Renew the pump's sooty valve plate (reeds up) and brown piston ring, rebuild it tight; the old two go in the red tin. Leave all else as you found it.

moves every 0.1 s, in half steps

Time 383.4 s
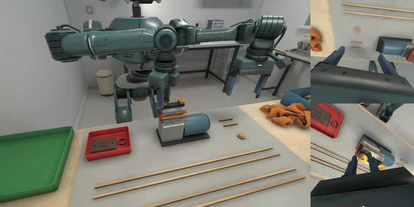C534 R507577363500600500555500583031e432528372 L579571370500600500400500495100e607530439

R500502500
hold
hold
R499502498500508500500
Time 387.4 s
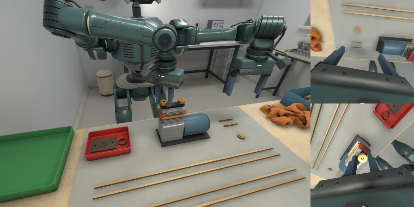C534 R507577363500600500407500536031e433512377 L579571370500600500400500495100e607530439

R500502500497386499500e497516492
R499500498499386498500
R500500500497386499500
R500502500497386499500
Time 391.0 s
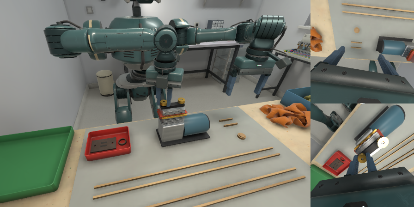C534 R507577363500600500596500471023e432525373 L579571370500600500400500495100e607530439

R499502498501616502500
R499500498501616504500
R499500498503614503500
R499500498503614501500
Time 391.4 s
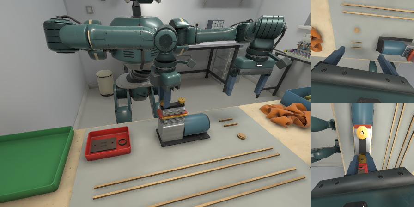C534 R507577363500600500543500410023e432522373 L579571370500600500400500495100e607530439

R500500500503616501500
R500500500503616503500
R500500500503614503500
R500500500503614501500
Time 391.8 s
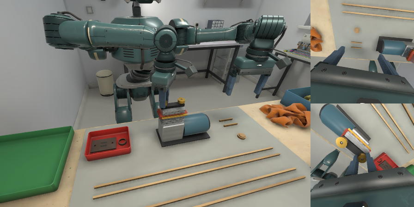C534 R507577363500600499453499412023e432519374 L579571370500600500400500495100e607530439

R500500500503616501500
R500500500503616501500e503478508
R500500500503616501500
R500498500503616501500
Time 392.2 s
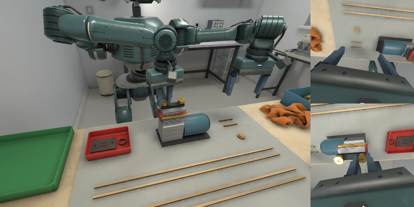C534 R507578363500600500406500465023e432515375 L579571370500600500400500495100e607530439

R503498501503618501500
R503498501503618501500
R503498501502618499500
R502498499500620500500
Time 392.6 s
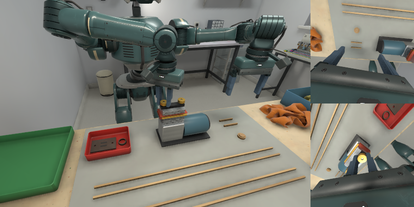C534 R507578363500600500416500554025e433511377 L579571370500600500400500495100e607530439

R502498499501618502500
R502498499503610501500
R502498499502570499500
R500498500500530500500
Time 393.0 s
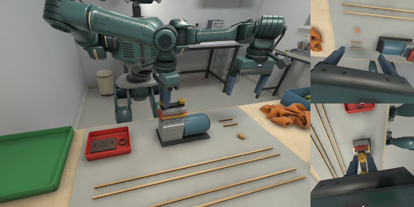C534 R507578363500600500470500596024e434508379 L579571370500600500400500495100e607530439

hold
hold
hold
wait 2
R500498500500522500500
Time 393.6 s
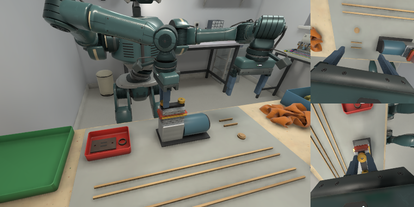C534 R507578363500600500474500597024e434507379 L579571370500600500400500495100e607530439

R500498500500538500500
R500498500500530500500
hold
R500500500502504499500
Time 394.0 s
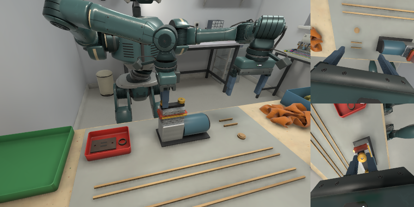C534 R507578363500600500490501599025e434506379 L579571370500600500400500495100e607530439

hold
hold
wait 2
R500500500501502502512
hold
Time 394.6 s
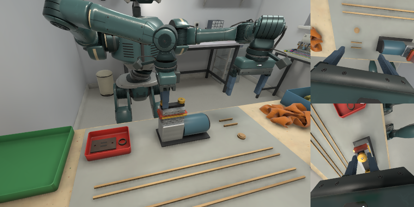C534 R507577363500600500491500600034e434506379 L579571370500600500400500495100e607530439

hold
hold
R500494500
R500482500
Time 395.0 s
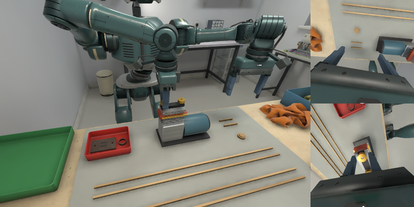C534 R507577363500600500491500600037e435506379 L579571370500600500400500495100e607530439

R498468501
R496460499
R478462493500500500540e478478510
R453472483500500500540
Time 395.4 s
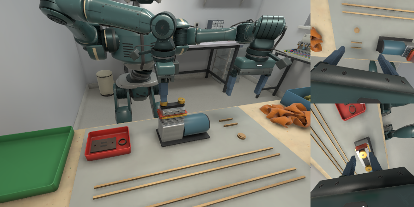C534 R504569362500600500491500600044e433503381 L579571370499600500400499495100e607530439

R427484476500500500540
R412494468500500500540
R404500465500500500540
R402504466500500500534
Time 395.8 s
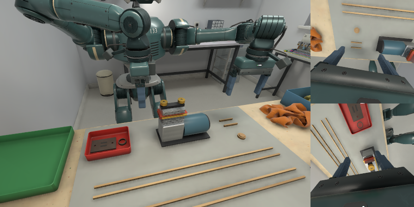C534 R485568355500600500491500600080e417502381 L579571370499600500400499495100e607530439

R403506467
R402508466
R405508467
R407510468
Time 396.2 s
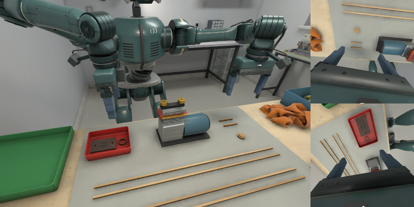C534 R468569349500600500491500600100e400505384 L579571370499600500400499495100e607530439

R422510473
R446506481
R472504489
R490502495
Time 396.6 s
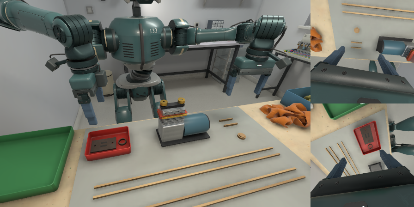C534 R455570345500600500491500600100e392508386 L579571370500600500400499495100e607530439

hold
hold
hold
hold
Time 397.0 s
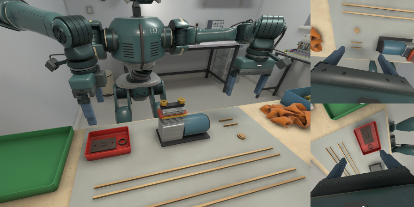C534 R455570345500600500491500600100e392508386 L579571370500600500400500495100e607530439

hold
hold
hold
hold
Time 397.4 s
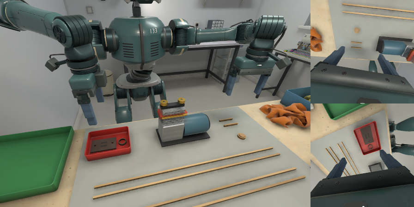C534 R455570345500600500491500600100e392508386 L579571370500600500400500495100e607530439

done
